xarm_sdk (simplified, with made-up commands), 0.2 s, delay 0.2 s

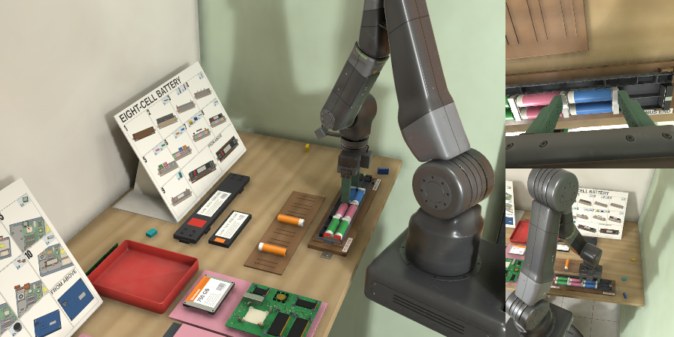R 359 -130 45, 0 0 -100, 28 -96 0, 78. Base. Camera -291 1043 842, 56 -67 -49, -77 -64 -1
arm.set_servo_cartesian([359.5, -130.1, 45.5, -179.9, 0.2, 16.1])
arm.set_gripper_position(603)
base.move(0.0, 0.0, 0.0)

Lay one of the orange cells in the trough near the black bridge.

arm.set_servo_cartesian([361.1, -116.5, 63.4, -179.8, 0.2, 14.1])
arm.set_gripper_position(557)
